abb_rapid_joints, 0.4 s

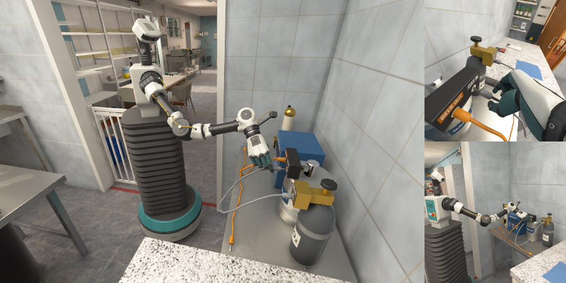R joints 33 49 65 -5 -80 99, 455 -748 262, 39 -29 -87, -38 -92 14, 10, tips 15 29 124, 15 65 125, 6 43 74, -10 40 66, -21 39 59. Torso joints 392. Base. Camera 101 -1275 711, 19 85 -49, 97 -23 -1
MoveAbsJ [33.0,49.4,65.0,-5.0,-80.0,99.0], vmax, fine, tool0;
g_MoveTo 10.4;
Set_thumb [14.9,28.6,123.9];
Set_index [15.2,64.9,125.4];
Set_middle [5.9,43.0,73.6];
Set_ring [-9.6,40.3,66.0];
Set_little [-20.9,38.8,59.4];
Set_torso [391.7];
Set_base [0.0,0.0,0.0];

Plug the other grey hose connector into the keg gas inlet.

MoveAbsJ [31.5,49.7,66.3,-4.3,-80.3,99.8], vmax, fine, tool0;
g_MoveTo 1.6;
Set_thumb [15.0,33.2,123.9];
Set_index [16.3,56.7,125.4];
Set_middle [5.8,43.2,73.9];
Set_ring [-9.7,40.3,66.0];
Set_little [-20.6,38.8,59.6];
Set_base [0.2,-0.1,0.0];
